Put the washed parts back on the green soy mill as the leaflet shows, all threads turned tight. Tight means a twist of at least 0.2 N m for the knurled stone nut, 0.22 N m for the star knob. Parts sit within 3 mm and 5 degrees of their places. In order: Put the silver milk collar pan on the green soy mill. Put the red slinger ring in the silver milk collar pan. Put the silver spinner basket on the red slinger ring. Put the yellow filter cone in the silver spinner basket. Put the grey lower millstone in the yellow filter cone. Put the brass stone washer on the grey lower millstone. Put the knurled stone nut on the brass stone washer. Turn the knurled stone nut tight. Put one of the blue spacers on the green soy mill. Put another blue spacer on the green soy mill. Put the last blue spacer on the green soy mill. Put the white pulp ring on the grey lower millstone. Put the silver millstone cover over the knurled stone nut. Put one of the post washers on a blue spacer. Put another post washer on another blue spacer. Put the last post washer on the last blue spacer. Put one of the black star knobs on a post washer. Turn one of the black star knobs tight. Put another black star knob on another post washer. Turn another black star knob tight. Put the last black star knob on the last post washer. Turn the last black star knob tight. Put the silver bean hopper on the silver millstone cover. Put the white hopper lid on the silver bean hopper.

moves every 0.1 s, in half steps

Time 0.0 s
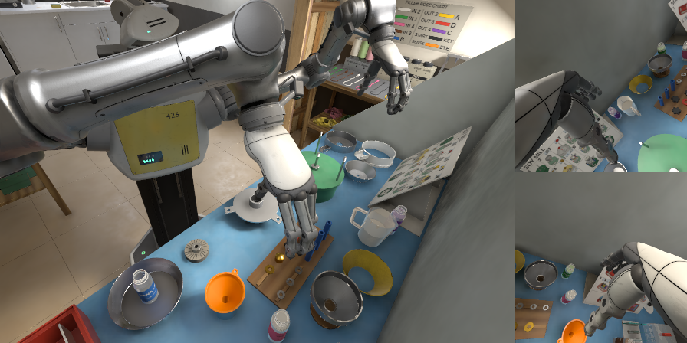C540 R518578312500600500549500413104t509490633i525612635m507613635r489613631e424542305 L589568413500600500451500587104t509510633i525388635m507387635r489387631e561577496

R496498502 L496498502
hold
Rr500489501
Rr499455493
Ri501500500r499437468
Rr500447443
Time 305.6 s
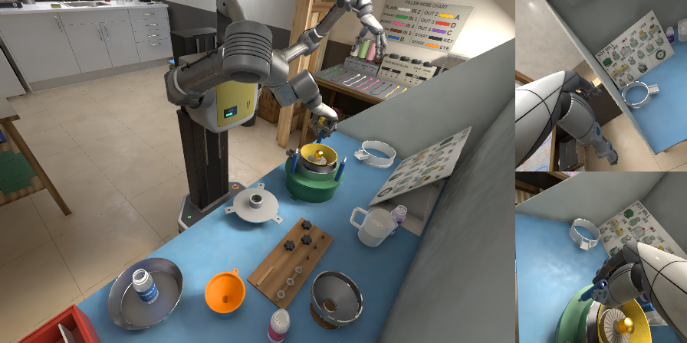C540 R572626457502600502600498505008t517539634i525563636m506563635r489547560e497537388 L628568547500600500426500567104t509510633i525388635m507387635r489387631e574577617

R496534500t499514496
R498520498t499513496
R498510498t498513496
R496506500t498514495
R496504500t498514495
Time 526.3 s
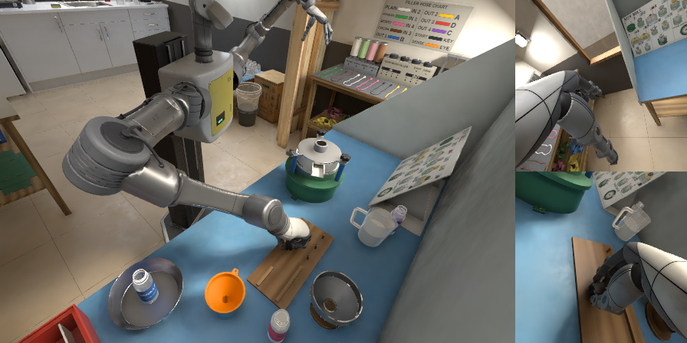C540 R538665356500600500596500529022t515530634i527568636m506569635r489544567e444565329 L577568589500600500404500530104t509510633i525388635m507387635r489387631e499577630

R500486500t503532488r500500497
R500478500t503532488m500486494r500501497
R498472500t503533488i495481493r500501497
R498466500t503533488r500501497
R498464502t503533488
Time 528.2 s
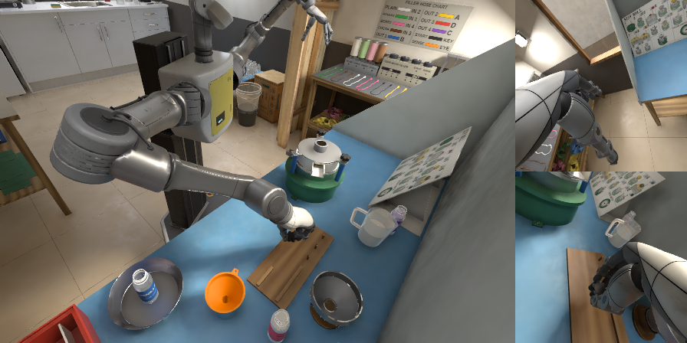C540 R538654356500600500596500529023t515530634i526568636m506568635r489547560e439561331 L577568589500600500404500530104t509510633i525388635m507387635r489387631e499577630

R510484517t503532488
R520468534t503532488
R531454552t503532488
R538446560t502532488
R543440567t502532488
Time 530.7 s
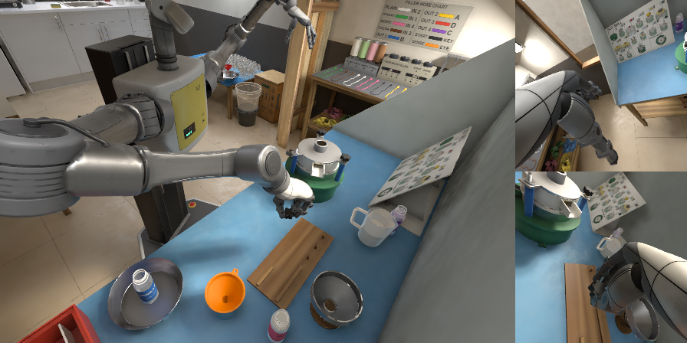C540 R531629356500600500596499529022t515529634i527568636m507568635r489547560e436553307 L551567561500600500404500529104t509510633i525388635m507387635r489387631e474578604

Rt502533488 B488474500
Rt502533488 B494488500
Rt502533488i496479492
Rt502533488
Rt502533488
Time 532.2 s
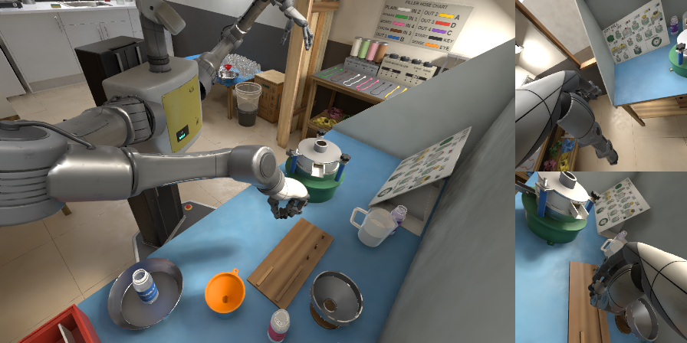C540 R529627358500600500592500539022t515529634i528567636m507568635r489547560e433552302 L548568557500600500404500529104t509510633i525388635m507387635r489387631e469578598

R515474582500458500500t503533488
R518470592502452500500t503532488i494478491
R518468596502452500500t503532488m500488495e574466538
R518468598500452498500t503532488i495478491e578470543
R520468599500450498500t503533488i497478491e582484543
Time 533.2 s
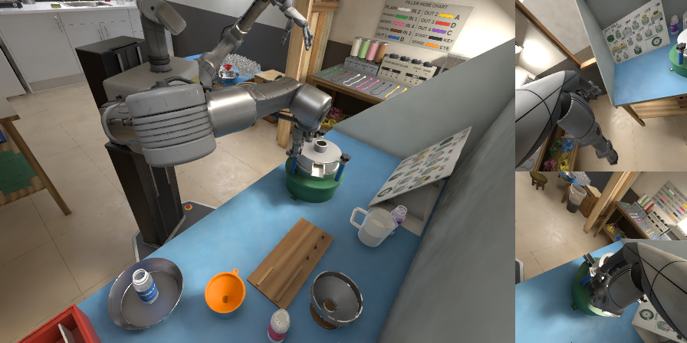C540 R541611411500600501524499597022t515529634i527567636m508568635r489547560e475545324 L548568557500600500404500529104t509510633i525388635m507387635r489387631e469578598

R516474592502452500500t503533488e585526567
R512494574500460500500t503533488
R507520549500470500500t503533488m499489496
R503530525502482500500t503533488
R499528506t503533488
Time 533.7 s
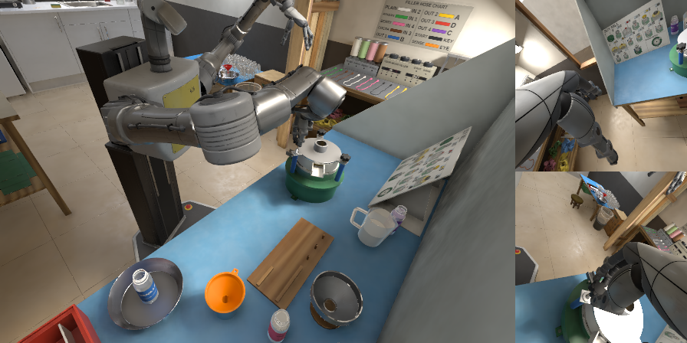C540 R545614427499600501495499600022t515529634i527568636m507568635r489547560e492553336 L548568557500600500404500529104t509510633i525388635m507387635r489387631e469578598

R496516498t503532488m499488495
R496504498t504532488
Rt504532488
Rt504532488
Rt504532488
Rt504532488
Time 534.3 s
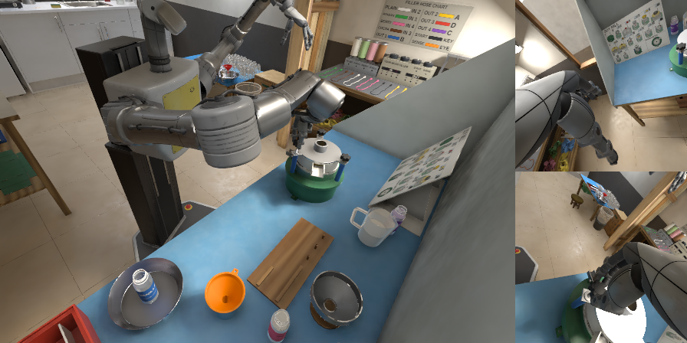C540 R545615427499600501495499600022t515529634i527567636m507568635r489547560e492554336 L548568557500600500404500529104t509510633i525388635m507387635r489387631e469578598

Rt504532488i495478491
R496498496t504532488
Rt504532488
Rt504532488
Rt504532488
Rt504532488
Rt503532488
R498500500t503532488
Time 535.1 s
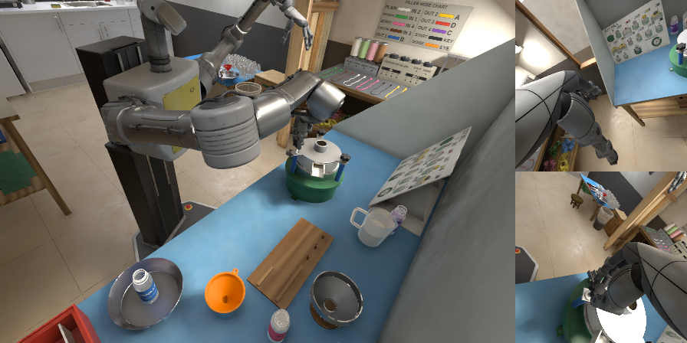C540 R545615426499600501495499600023t515529634i525568636m507568635r489547560e492554336 L548568557500600500404500529104t509510633i525388635m507387635r489387631e469578598

R498502502t503532488
R498506500t503532488
R498506500t503532488
R498506498t503532488
R496508498t503532488
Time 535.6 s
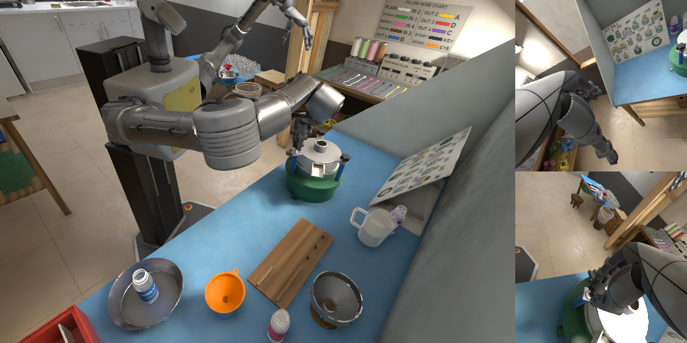C540 R545617426499600501495499600023t515529634i525568636m507568635r489547560e492555336 L548568557500600500404500529104t509510633i525388635m507387635r489387631e469578598

R496508498t503532488
R498506500t503532488
Rt503532488
Rt503532488
Rt503532488
Rt502532488
R496498498t502532488
Rt502532488
R496500498t502532488
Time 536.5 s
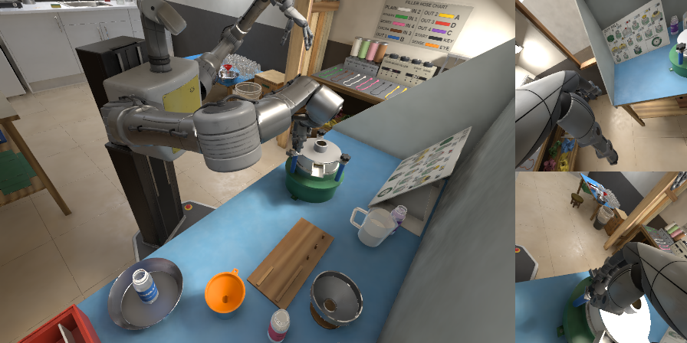C540 R545619426499600501495499600023t515529634i525568636m507568635r489547560e493556336 L548568557500600500404500529104t509510633i525388635m507387635r489387631e469578598

R498502500t502532488
R498504500t502532488
R498506498t502532488
R496504498500518500500t502532488e492480499
R496500498500540500500t502532488
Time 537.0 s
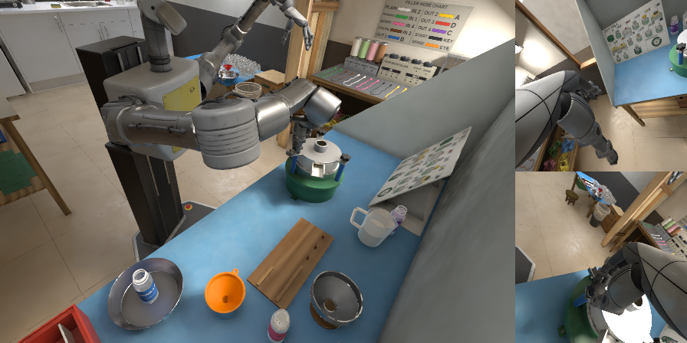C540 R545620426499600501505499600023t515529634i525568636m507568635r489547560e492555336 L548568557500600500404500529104t509510633i525388635m507387635r489387631e469577598

R498500498498556498500t502532488
R498500498498566498500t502532488e461404522
R500500498500570498500t502532488
R500500496502564498500t501532488
R496500496502552500500t501532488m499489496e474426552
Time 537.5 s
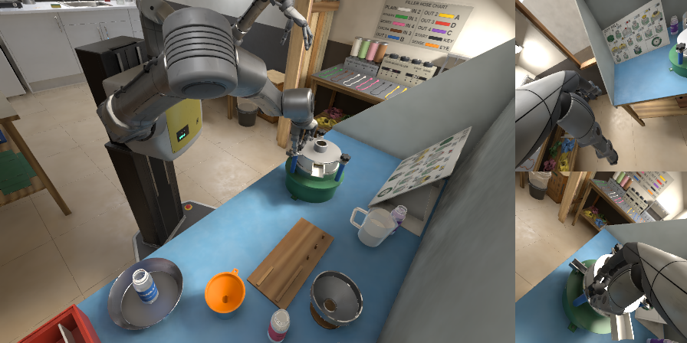C540 R545620426500600501559499581023t515529634i525568636m507568635r489547560e482529344 L548568558500600500404500529104t509510633i525388635m507387635r489387631e469578598

R496500498500546500500t501532488
R496500498500546500500t501532488
R494500497500558500500t501532488i498479491
R496500498500580498500t501532488
R496500498500598498500t501532488i497478491e531506533
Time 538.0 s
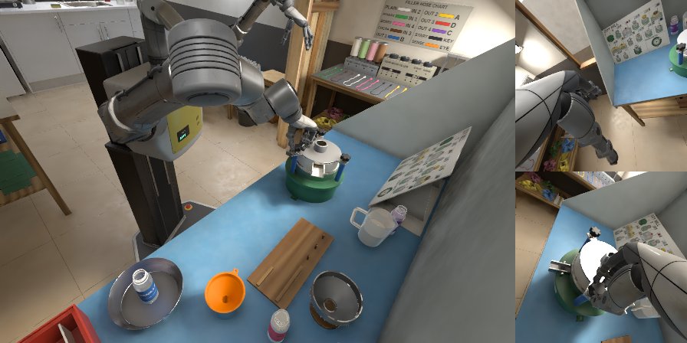C540 R545620426500600501594500534022t515529634i527567635m506568635r489547560e483531343 L548568557500600500404500529104t509510633i525388635m507387635r489387631e469578598

R496500500500604498500t501532488
R496500500500604500500t501532488e532470598
R496500500500604500500t501532488
R496500500498606500500t501532488e525472621
R498498500496604500500t501532488
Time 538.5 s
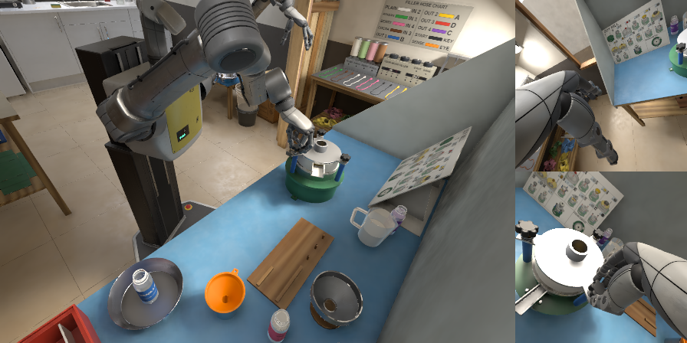C540 R545620425501600501580500440022t515529634i526567635m506567635r489547560e490524367 L548568557500600500404500529104t509510633i525388635m507387635r489387631e469577598

R498498500498606502500t501532488
R498500500498606502500t501532489e523506601
R496500502498594500500t501532489
R498498502498574500500t501533489m500490496
R498498502500550502500t500532489
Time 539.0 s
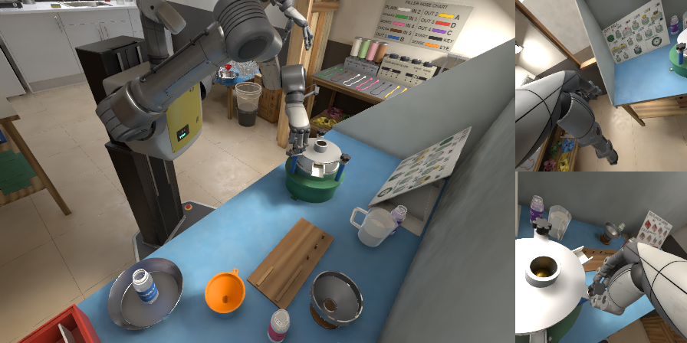C540 R544620425501600499511499401022t515529634i526567635m506567635r489547560e495525388 L548568557500600500404500529104t509510633i525388635m507387635r489387631e469577598

Rt500533488
R500500502500506500500t500532488
Rt500532488
Rt500532488
Rt500518495i498488496m500494498
Rt500502500i500499500m500499500
Rt500499500i500501500m500501500
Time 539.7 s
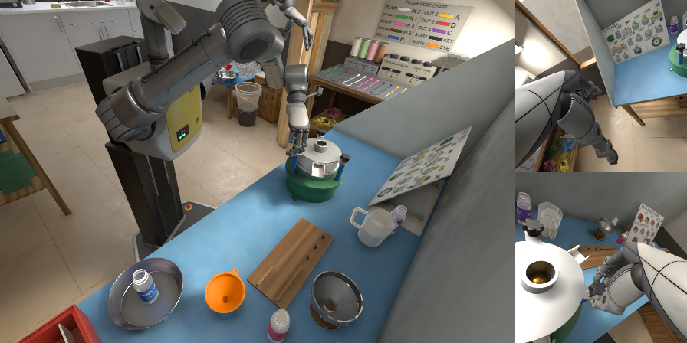C540 R544620425501600499505499400025t515528635i526568636m506568636r489547560e496526390 L548568557500600500404500529104t509510633i525388635m507387635r489387631e469577598

hold
Rt500500499
Rt500499500i500500499m500501500
Rt499496500i500504500m500504500
Rt499494500i500509500m500510500r500498505
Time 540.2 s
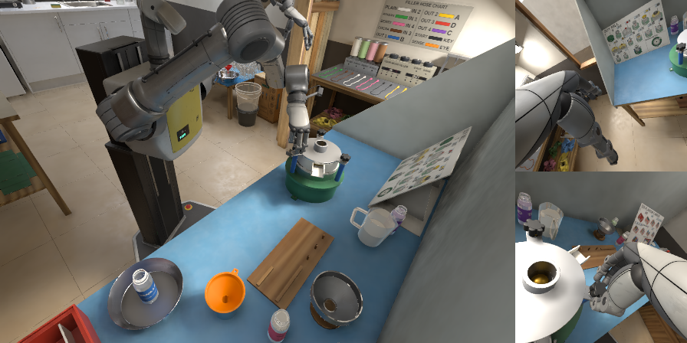C540 R545620425501600499505499400032t514524634i526572635m506572636r489547560e496526391 L548568557500600500404500529104t509510633i525388635m507387635r489387631e469577598

Ri499510500m501511499r500497507
Rt500498500i500506500m501506500r500497507
Rt500501500m500501500r500499506
hold
R496498498500488500500i500499500m500499500
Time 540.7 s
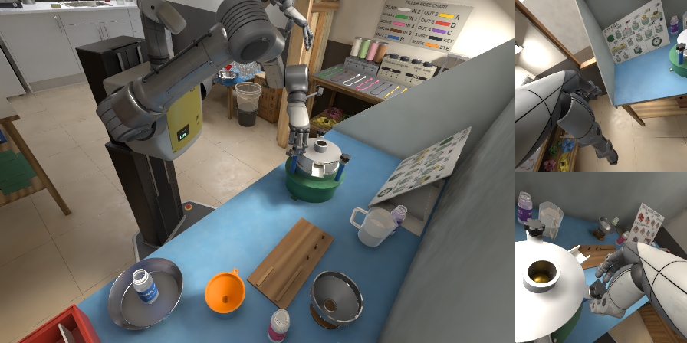C540 R545620426501600499506499400042t514522634i526580635m506580636r489544570e496526391 L548568557500600500404500529104t509510633i525388635m507387635r489387631e469577598

R498498498500466500500r500500501
R498498498500440500500
R498498498500414500500e484488442
R498498498500394500500
R498498500502388500500
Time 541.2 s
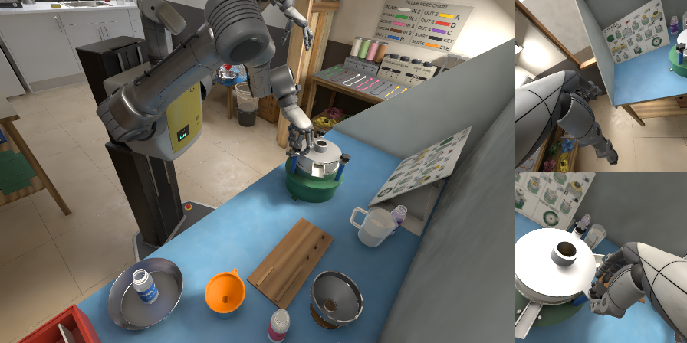C540 R545620426501600499571499430041t514522634i526579635m507579636r489544571e493524378 L548568557500600500404500529104t509510633i525388635m507387635r489387631e469577598

R496498500502386500500e480514385
R496500500502386500500
R496500500502388500500e476538383
R498500498502388500500
R498498498502390500500e470528420
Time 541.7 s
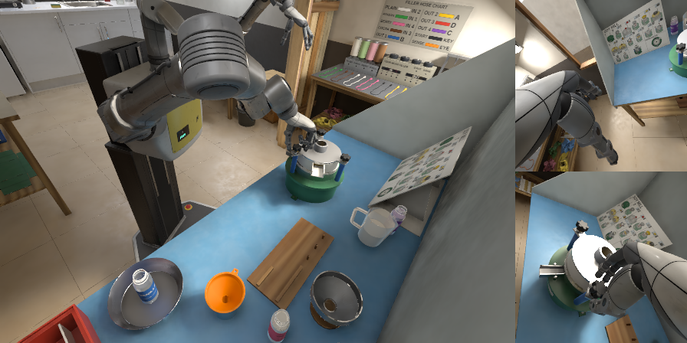C540 R545621426500600499596501528041t514522634i526579635m507579636r489544571e486530348 L548568557500600500404500529104t509510633i525388635m507387635r489387631e469577598

R496498498502398500500
R496498500502406502500e476458518
R500496498504428500500
R504492500504452496500e495470532
R502496498502462498500e514530481
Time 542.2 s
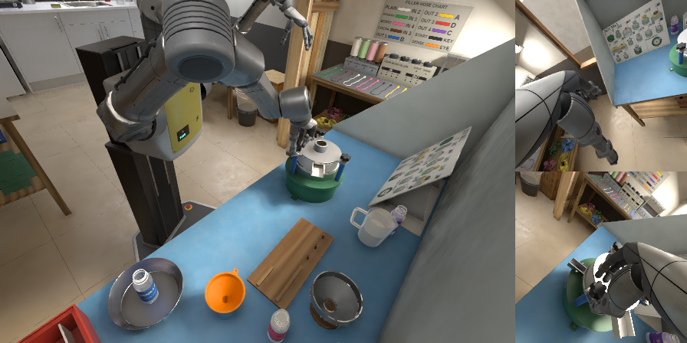C540 R545620427501600500557500582041t514522634i526579635m507579636r489544571e480524349 L548568558500600500404500529104t509510633i525388635m507387635r489387631e469578598

R498500496500462500500
R496500496500460500500
R496498498498454500500
R494498501498430500500
R496498502500406500500
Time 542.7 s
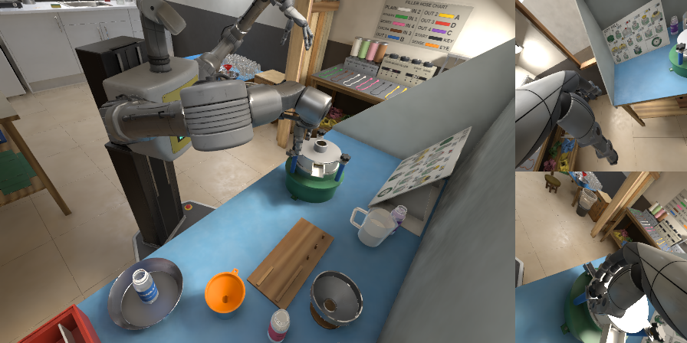C540 R545620426501600499508501600041t514522634i526579635m507579636r489544571e489547336 L548568558500600500404500529104t509510633i525388635m507387635r489387631e469578598

R498500498500394502500
R498500498500390502500e568580562
R496500500500388502500
R496498502498390500500e558534597
R496500500498410500500
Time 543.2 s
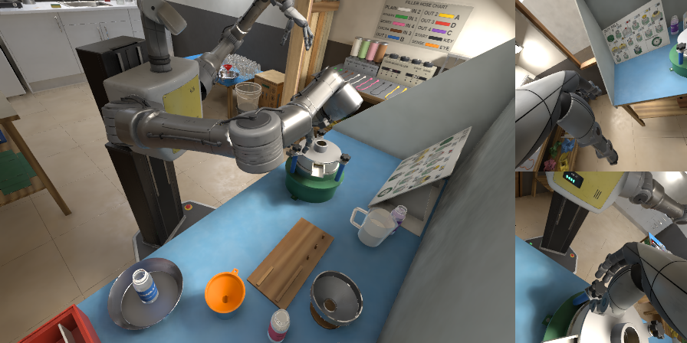C540 R544620426500600502420499560041t514522634i526579635m507579636r489544571e505568350 L548568558500600500404500529104t509510633i525388635m507387635r489387631e469578598

R498498500496436500500t500502500i500498500m500498500e525496567
R498500498496466500500t501505500i500495500m500495500
Rt501505500i500495500m500495500
Rt501505500i500495500m500495500
Rt501504500i500495500m500495500
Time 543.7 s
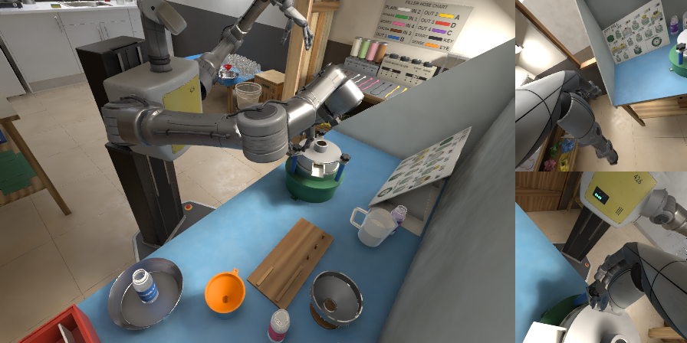C540 R544620426500600501409500541029t515528634i526573635m507573636r489544571e508567358 L548568557500600500404500529104t509510633i525388635m507387635r489387631e469577598

Rt501504500i500495500m500495500
Rt500499500i500495500m500494500
Rt500507498i499497499m500497498
Rt502520494i498492497m499492496r500500498
Rt503531489i498487495m499487494r500500497
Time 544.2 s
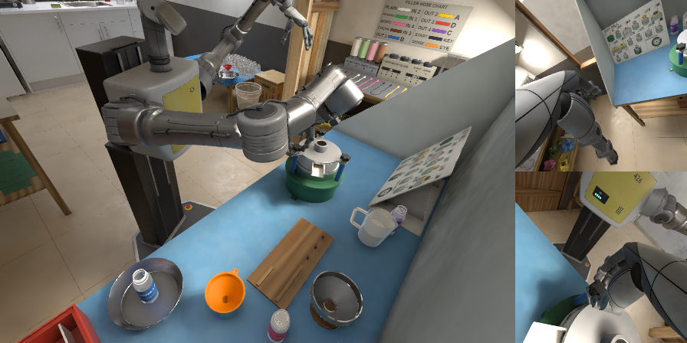C540 R544620426500600500409500541024t515530634i526570635m506570635r489544570e508567359 L548568557500600500404500529104t509510633i525388635m507387635r489387631e469578598

Rt503532488i498485495m499486494r500500497
Rt503531489i498484495m500485494r500500497e504522500
Rt503530489r500500497e508546499
Rt503530489r500500497e510560501
Rt503530489i497484495r500501497e510560505
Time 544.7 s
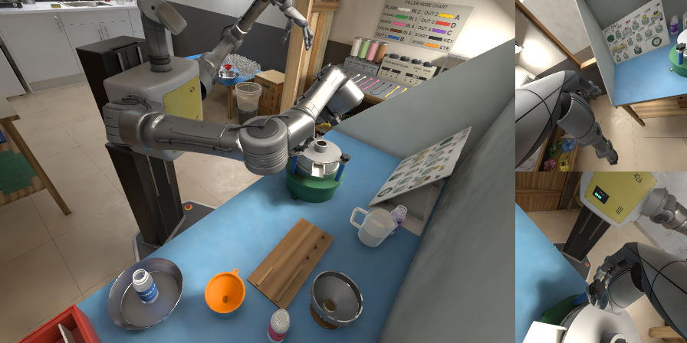C540 R545620426500600500409500541023t515531634i526570635m507570635r489544565e509575358 L548568557500600500404500529104t509510633i525388635m507387635r489387631e469577598

R496498498500518500500t503530489r500501497
R496498498500542500500t502529489m499486494r500501497
R496498498500572498500t502529489r500501497
R498498498500598498500t503531489m499485494r500501498e464514420
R498498498502610500500t503531489r500501499
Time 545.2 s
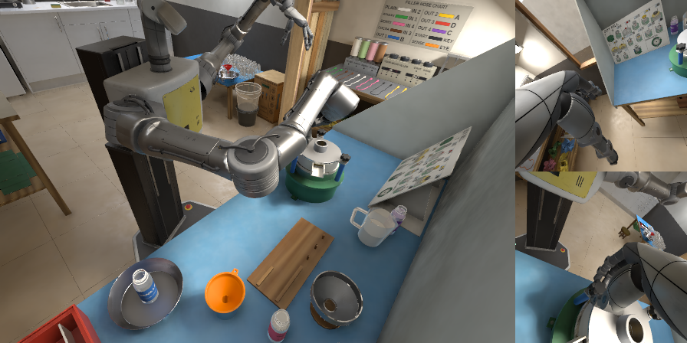C540 R545620426501600499449501586023t515531634i526570635m506570635r489546561e504581346 L548568557500600500404500529104t509510633i525388635m507387635r489387631e469578598

R498498498502614500500t502530489
R498500498502612498500t502530488
R498500498502610498500t502530488r500501500e448450440
R498498498502606498500t502530488
R498498500502600498500t502530489
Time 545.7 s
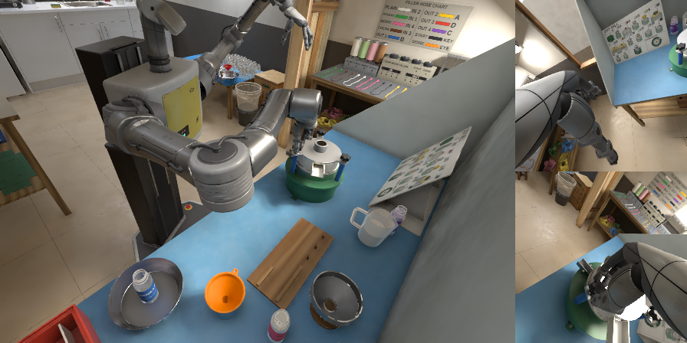C540 R545620426500600499547501588023t515531634i526570635m506570635r489547560e491572328 L548568557500600500404500529104t509510633i525388635m507387635r489387631e469578598

R496500500500600498500t502530489
R496500500500606498500t502531488m500486494
R496500500500612498500t502530488e530484539
R496500500500612498500t502531488
R498500500500612500500t502530488
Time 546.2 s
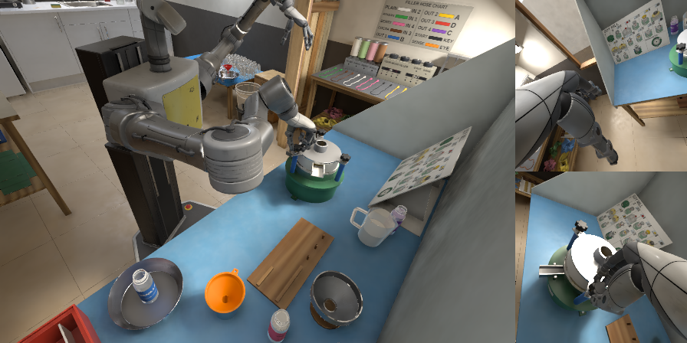C540 R545620426499600500600501507023t515531634i526570635m507570635r489547560e495567334 L548568557500600500404500529104t509510633i525388635m507387635r489387631e469577598

R498498500498612500500t502531488e552468598
R498500502496612500500t502531488e542438611
R498500502496612500500t502531488e523398623
R498500500498614502500t502531488e506382633
R498500500498614502500t502531488e489386640
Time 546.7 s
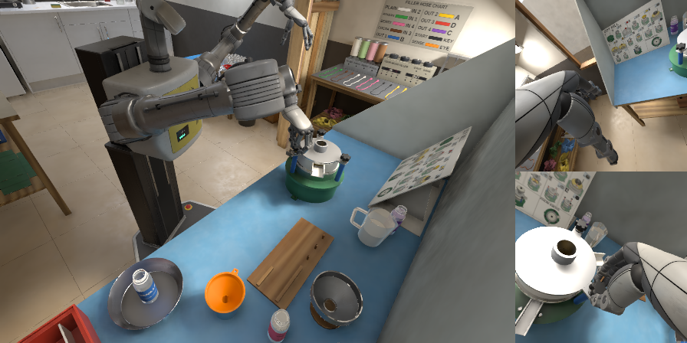C540 R545620426499600501555501416023t515531634i526569635m507569635r489547560e503547363 L548568557500600500404500529104t509510633i525388635m507387635r489387631e469577598

R498498500496604500500t502531488e482408631
R498498500498580500500t501531488e483440603
R498498500500552500500t501530488e486464571
R500498498500526500500t501530488
Rt501530488
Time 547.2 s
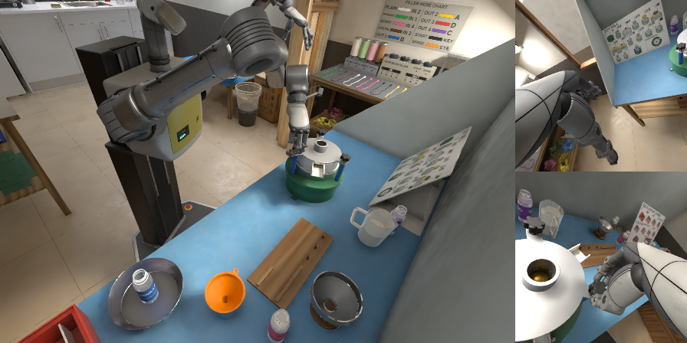C540 R544620426500600500505500400023t515531634i526570635m507570635r489547560e499532385 L548568557500600500404500529104t509510633i525388635m507387635r489387631e469577598

Rt501530488
R500498500t501530488
Rt500517495i499491497m499492497
Rt500502500i500499500m500499500
Rt500499500i500501500m500501500
hold
Rt500500499i500501500
Rt500499500m500500499
Rt499496500i500504500m500504500
Rt499492500i499508499m500508499r500498505
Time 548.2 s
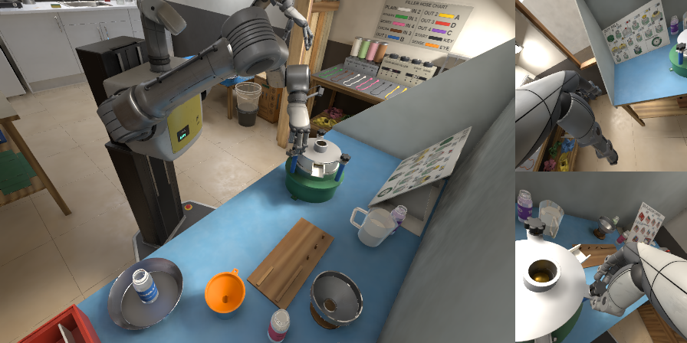C540 R545620426500600500505500400032t515526634i526574636m507574635r489547561e500532385 L548568557500600500404500529104t509510633i525388635m507387635r489387631e469577598

Rt499494500m500508500r500497507
R496498498t500497500i500504500m500504500r500497507
Rr500499505
Rt500501500m500499500r500500504
R496498498500488500500i500499500
